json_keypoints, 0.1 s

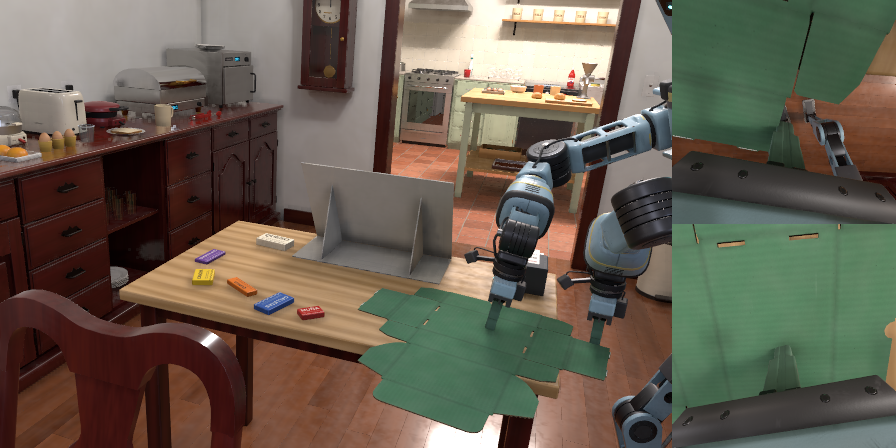R 507 2 16, 14 -4 -99, -29 -96 0, 0. L 286 32 1, 0 0 -100, -45 -90 0, 0. Base. Camera 846 1183 619, 1 -95 -32, -100 -3 5
{"right": {"points": [490.8, 6.7, 135.1, 509.9, 11.7, 16.3, 504.1, -7.4, 16.3]}, "left": {"points": [286.3, 32.3, 120.6, 281.5, 23.4, 0.6, 290.4, 41.3, 0.6]}, "base": [0.0, 0.0, 0.000]}

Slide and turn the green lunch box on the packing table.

{"right": {"points": [471.9, 22.3, 130.2, 490.2, 27.3, 11.3, 484.4, 8.2, 11.3]}, "left": {"points": [280.3, 73.4, 120.6, 274.3, 65.0, 0.6, 285.5, 82.0, 0.6]}, "base": [-0.1, -0.1, 0.000]}
